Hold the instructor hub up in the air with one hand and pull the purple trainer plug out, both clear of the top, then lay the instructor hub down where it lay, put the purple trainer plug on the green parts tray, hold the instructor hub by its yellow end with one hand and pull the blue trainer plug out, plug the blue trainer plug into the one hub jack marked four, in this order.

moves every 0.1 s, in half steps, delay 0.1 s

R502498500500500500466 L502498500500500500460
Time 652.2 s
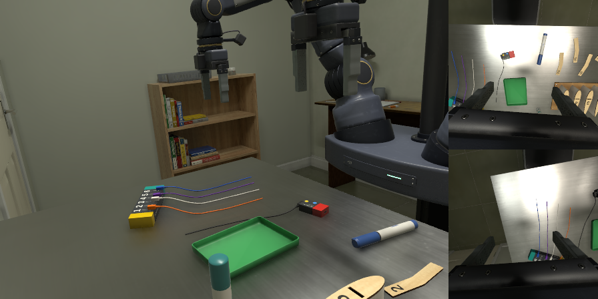C516 R489526477500600500541500409110e554447517 L538517391500600500541500409110e615443383

R500502498498504498500 L495502507500500500460
R494510497495512495500 L484508514500502502460
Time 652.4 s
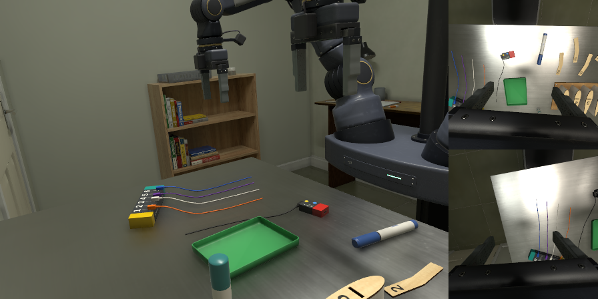C516 R489526477500600500541500409110e554447517 L538516391500600500541500409110e615443383

R483522492492524487500 L463516529499504506500
R474532487490536481500 L442524541499504508460
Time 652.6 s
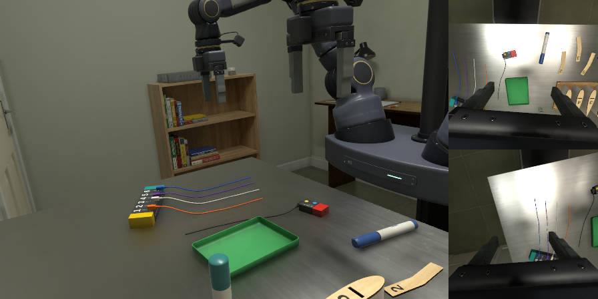C516 R488528476505600497533495406080e550449516 L534518394498600499540500408093e611444384

R468540482485546478500 L428528553499506508460
R463544480483552474500 L422532560499506510460
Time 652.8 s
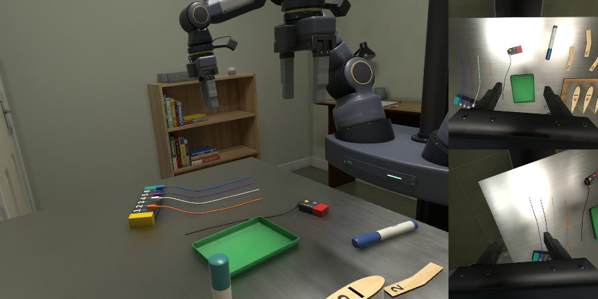C516 R484533474512599490516489402076e544452514 L526522399496600499538501407064e604445386

R463544480483550474500 L423532561499506510460
R461544480483550474500 L421532562499506510465
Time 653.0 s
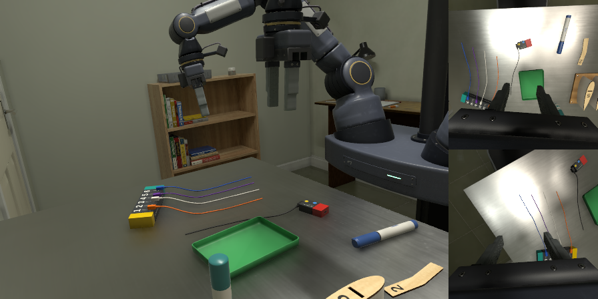C516 R480538472519596481496482402076e537457512 L518525406492600499536502407035e597447389

R461542480483552474500 L420532560499508510500
R461542478483552474500 L420534560499508512500
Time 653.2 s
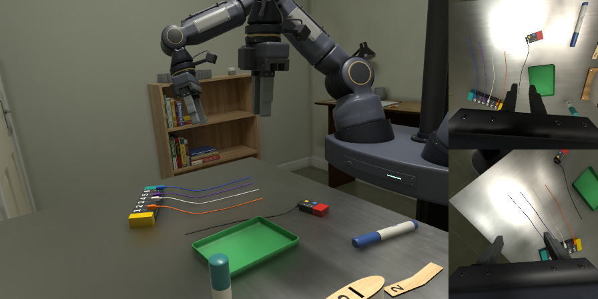C516 R475542470524593472476477406076e531462512 L509529412489599499533502406015e589451392

R459542477483552476500 L418534560499506512500
R459542477483552476500 L418532558499506510500
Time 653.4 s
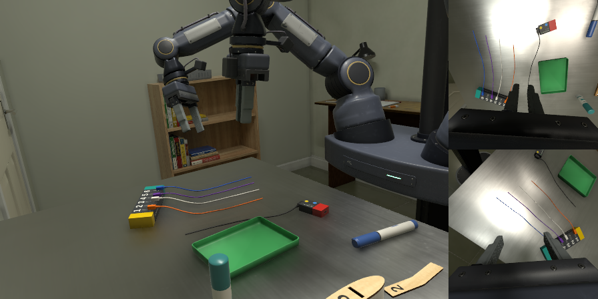C516 R471547467527588461456475414076e526468511 L500532418485599499531503405015e582455396

R459540477483552474500 L418532558499506510500
R457540479483550474500 L420532558499506512500
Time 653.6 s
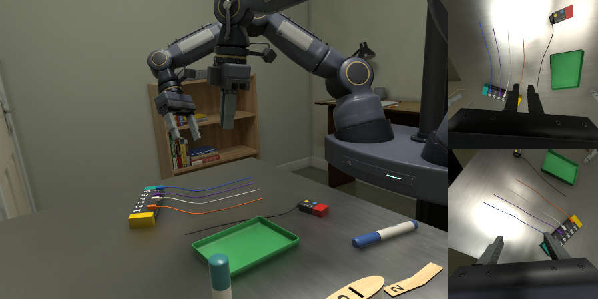C516 R466551465527583451438476425076e522473512 L491536425483598499529504404015e574460401

R457542477483550474500 L422532558499508512500
R457540479483550476500 L428528553499508510500
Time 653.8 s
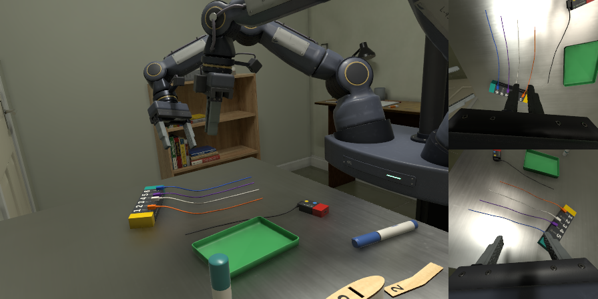C516 R461556463525577441424478439076e518480512 L483540431479598499526505404015e568466406

R455540477483552476500 L441524545499506508500
R453540479483554474500 L458516533501502508500
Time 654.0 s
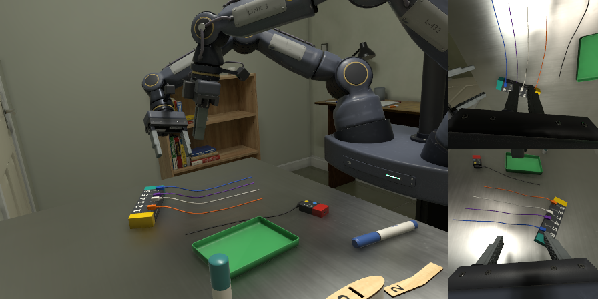C516 R456560460520571433412483456076e515485513 L476543436476597499524505403015e563472411

R453540479485552474500 L476508517501502506500
R455538481485548476500
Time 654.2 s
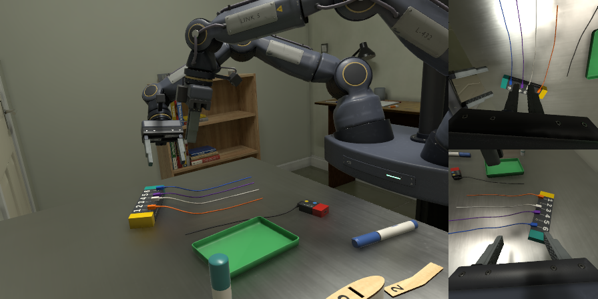C516 R452564459515567427405488470076e514488514 L473544438475597499523505403015e562474412

R466530484488538481500
R475522491490530487500
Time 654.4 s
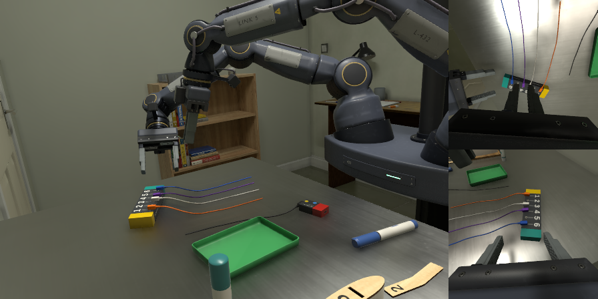C516 R447569457507561421401497489076e511495515 L472544438474597499523505403015e561475413

R487510493495518495500 L504498500
hold
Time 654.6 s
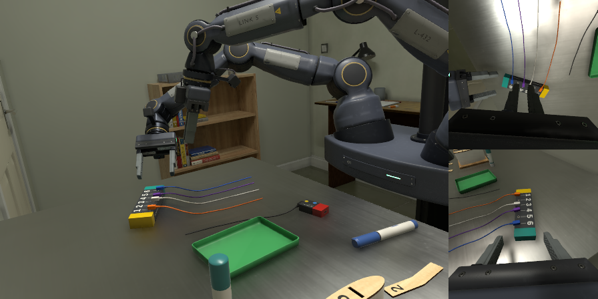C516 R445570456503559419400500497076e511496515 L472544438474597499523505403015e561475413

R502498498
R502498500500500500500
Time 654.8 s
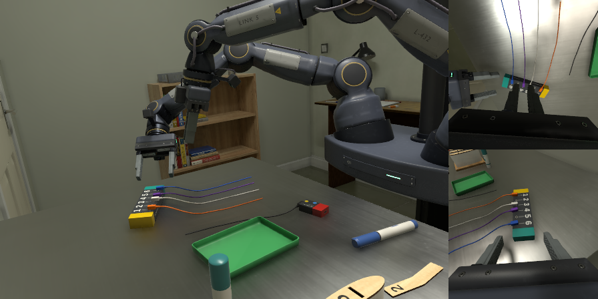C516 R445570456502559419400500497076e511496515 L472544438474597499523505403015e561475413

hold
hold
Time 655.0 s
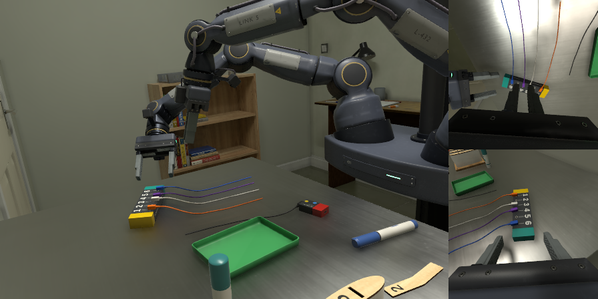C516 R445570456502559419400500497076e511496515 L472544438474597499523505403015e561475413

hold
R504496498
R506494497 L506496497
hold
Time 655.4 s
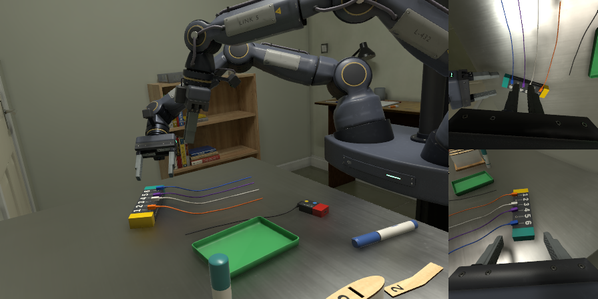C516 R445570456502559419400500497076e511496515 L472544438474597499523505403015e561475413

hold
hold
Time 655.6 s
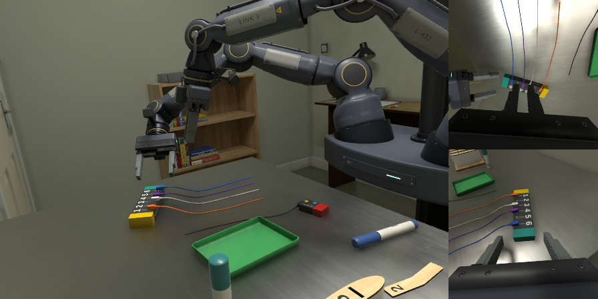C516 R445570456502559419400500497076e511496515 L473544438474597499523505403015e562474413

R503508488500500500494
R503518473
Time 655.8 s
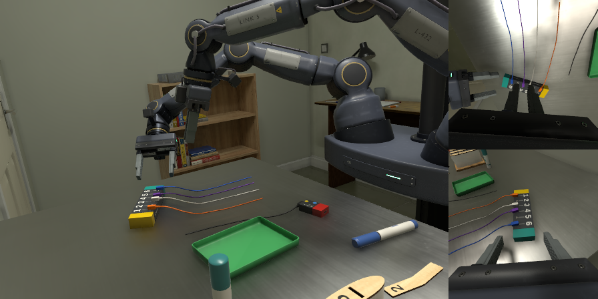C516 R445570456502559419400500497076e511496515 L473544438474597499523505403015e562474413

R504526463
R503528461498500502500
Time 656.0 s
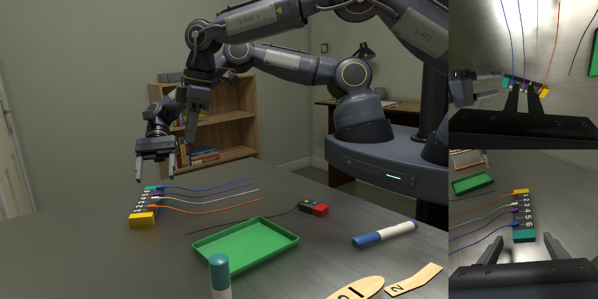C516 R445573452503559419400500497076e510498513 L473544438474597499523505403015e562474413

R504526467
R503522473
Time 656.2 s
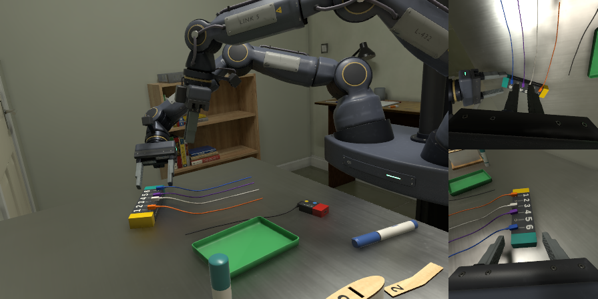C516 R445576449502558419400500497070e509501511 L473544438474597499523505403015e562474413

R502512484
hold
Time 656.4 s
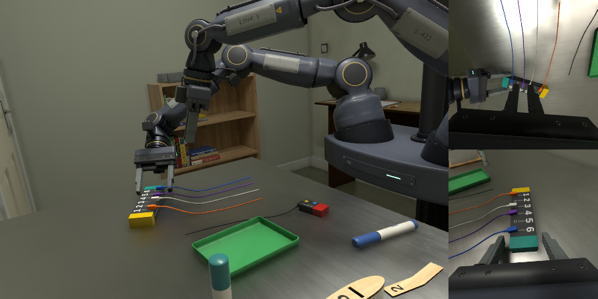C516 R445578447502558419400500497070e509501511 L473544438474597499523505403015e562474413

hold
R504498500500500500460
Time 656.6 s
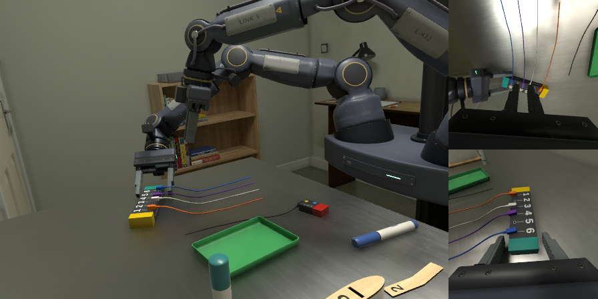C516 R445579446502558419400500497070e508502510 L473544438474597499523505403015e562474413

R504498500500500500460
R502498500500500500460
hold
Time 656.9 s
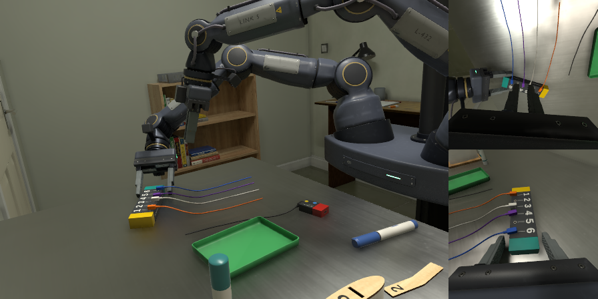C516 R445579446502558419400500497055e508502510 L473544438474597499523505403015e562474413

R502498500502500500460
R504498500502500500490
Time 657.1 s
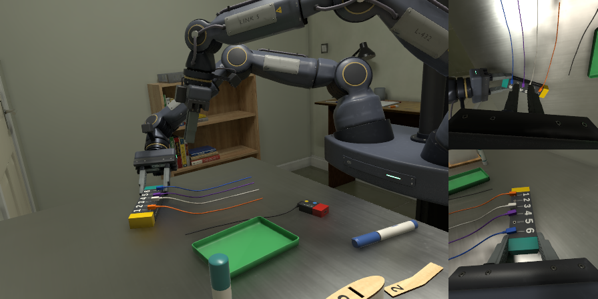C516 R445579446502558419400500497050e508502510 L473544438474597499523505403015e562474413

R504496500500500500490
R504486500500500500490
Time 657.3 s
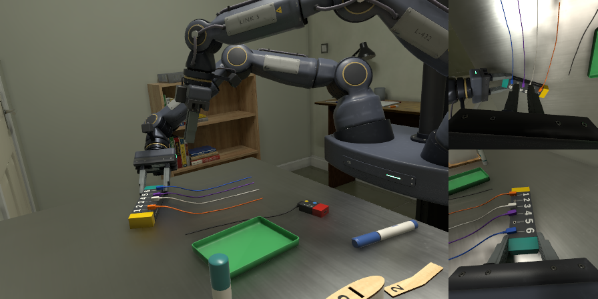C516 R445579446502558419400500497050e508502510 L473544438474597499523505403015e562474413

R506470499500500502500
R514448500501500506500
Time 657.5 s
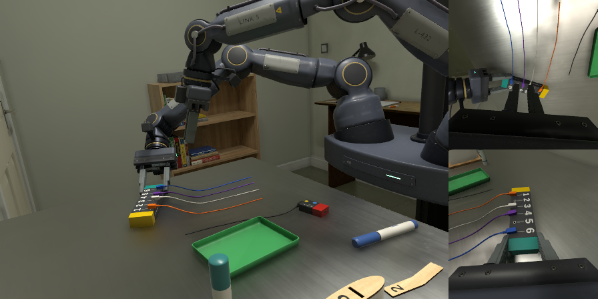C516 R445576446502559419400500497050e509500510 L473544438474597499523505403015e562474413

R525434503499500510500
R537428508498500518500
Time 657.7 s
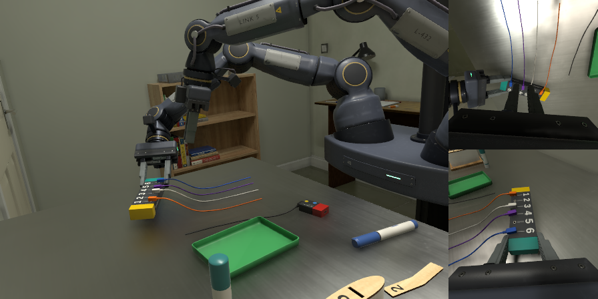C516 R447572446500559419400497497050e510496511 L473544438474597499523505403015e562474413

R550428510497498523500
R554434510499498524500
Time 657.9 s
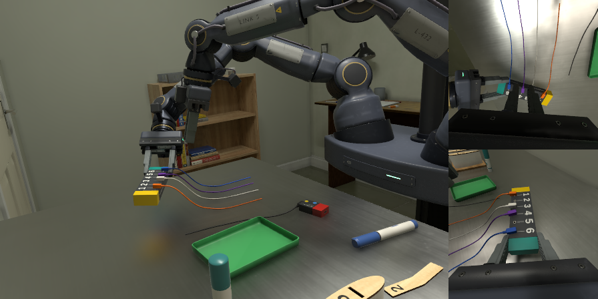C516 R452563448495558419401488497050e516483517 L473544438474597499523505403015e562474413

R551440508499498522500
R539452507498498516500
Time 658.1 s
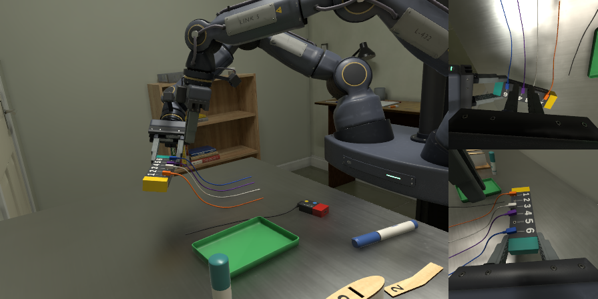C516 R457556449490558419402479497050e522476520 L473544438474597499523505403015e562474413

R527468505497500510500
R514484502499500506500
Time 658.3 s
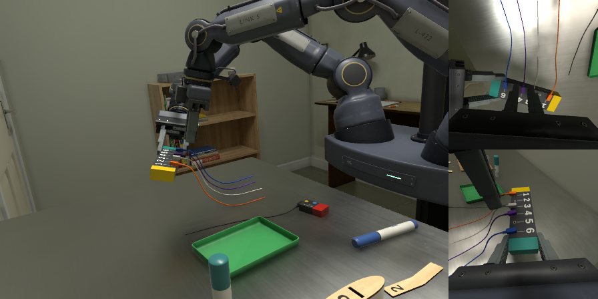C516 R460553449488557419403476497050e524474522 L473544438474597499523505403015e562474413

R508492499
hold
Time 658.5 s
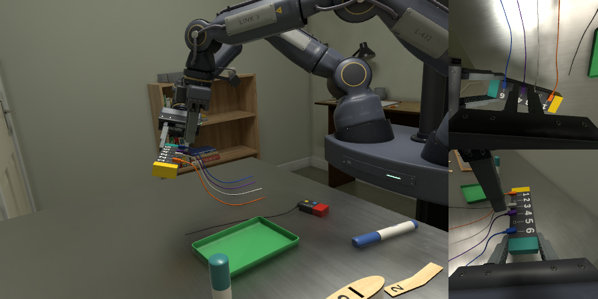C516 R461552449487557419403474497050e525472523 L473544438474597499523505403015e562474413

hold
L500512498
L496524498
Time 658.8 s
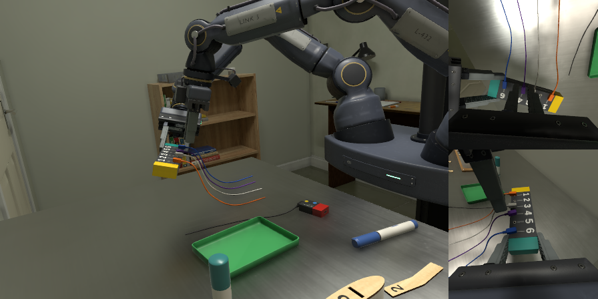C516 R461552449487557419403474497050e525472523 L473544438474597499523505403015e561475413

L494528499
L494522499
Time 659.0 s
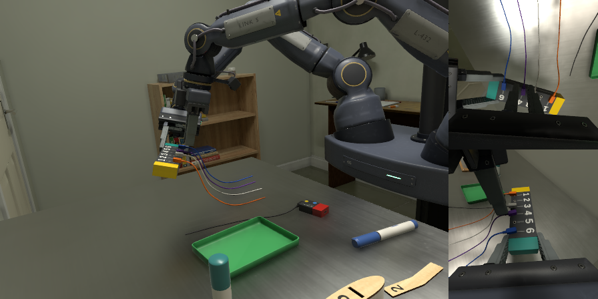C516 R461552449487557419403474497050e525472523 L472547438474597499523505403015e560477413

L487514495
L483508494
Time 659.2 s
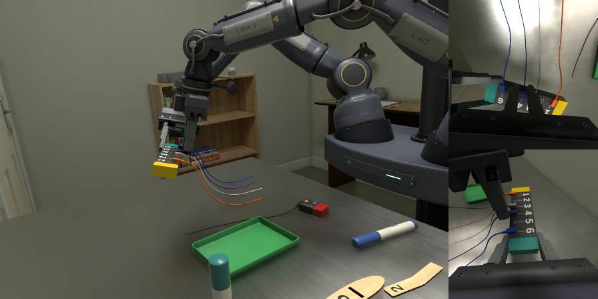C516 R461552449487557419403474497050e525472523 L471549438474597499523505403015e559479413

L483504496
L487500495
